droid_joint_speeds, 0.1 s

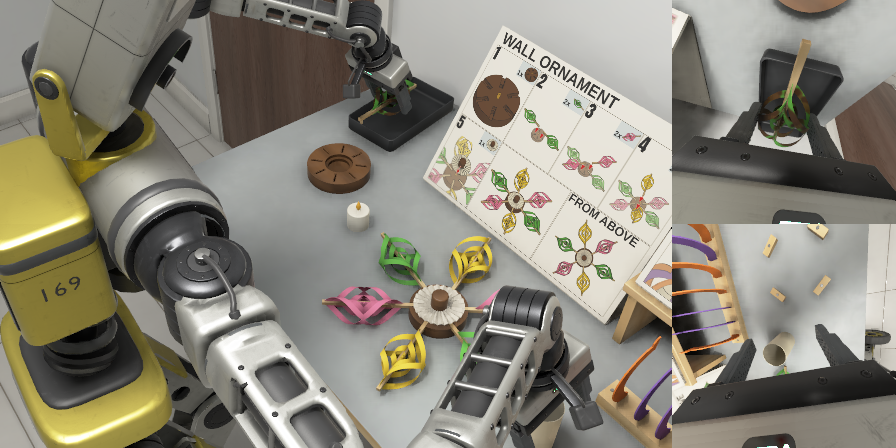R joints 90 93 -96 122 -110 77 -65, 373 -437 134, 28 -18 -94, -96 -14 -25, 84. L joints 89 37 -106 71 -105 59 -125, 625 266 83, 40 9 -91, -23 97 0, 63. Torso joints 383. Base. Camera -127 -742 974, 38 61 -70, 85 -53 0

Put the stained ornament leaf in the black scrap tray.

[0.00, 0.00, 0.00, 0.00, 0.00, 0.00, 0.00, 0.24, -0.18, -0.34, 0.13, -0.91, 0.27, -0.13, -0.63, 0.48, 0.000, 0.000, 0.000, 0.00]
